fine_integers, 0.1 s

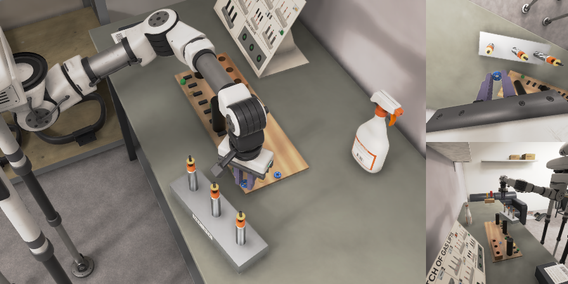R 621 -372 248, 0 1 -100, -57 82 1, 19. Base. Camera 318 -953 1209, 23 58 -78, 91 -42 -4
62106,-37199,24838,-9367,29955,179,1931,0,0,0

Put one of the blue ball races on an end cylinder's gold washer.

59822,-40257,24265,-9364,29988,161,1440,3,-2,1
